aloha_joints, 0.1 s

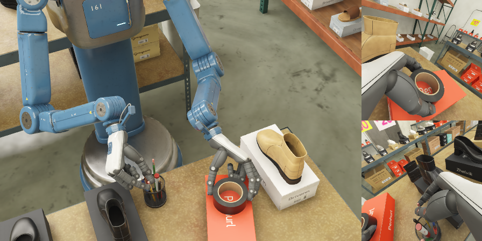R joints 30 18 -32 111 -2 -83 108, 834 -97 162, 56 52 -65, 59 -79 -13, 0, tips 21 54 177, 23 80 179, 9 62 106, -14 57 94, -31 55 84. L joints 33 13 -28 90 -11 -65 107, 959 147 125, 67 -44 -60, -55 -84 0, 107, tips 22 -3 177, 34 -131 178, 9 -132 178, -14 -57 91, -30 -55 82. Torso joints 501. Camera 1715 -282 1417, -64 23 -73, 38 92 -5
[0.582, 0.235, -0.491, 1.575, -0.188, -1.131, 1.861, 0.79, 0.022, -0.003, 0.177, 0.034, -0.131, 0.178, 0.009, -0.132, 0.178, -0.014, -0.057, 0.091, -0.030, -0.055, 0.082, 0.521, 0.309, -0.557, 1.932, -0.031, -1.454, 1.882, 0.00, 0.021, 0.054, 0.177, 0.023, 0.080, 0.179, 0.009, 0.062, 0.106, -0.014, 0.057, 0.094, -0.031, 0.055, 0.084, 0.501]

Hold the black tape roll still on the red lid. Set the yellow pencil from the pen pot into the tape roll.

[0.582, 0.235, -0.491, 1.575, -0.188, -1.131, 1.860, 0.68, 0.022, -0.015, 0.178, 0.034, -0.124, 0.179, 0.009, -0.125, 0.178, -0.014, -0.057, 0.087, -0.029, -0.056, 0.078, 0.521, 0.309, -0.557, 1.931, -0.031, -1.454, 1.882, 0.00, 0.022, 0.064, 0.173, 0.025, 0.070, 0.175, 0.009, 0.061, 0.101, -0.014, 0.057, 0.090, -0.030, 0.056, 0.080, 0.501]
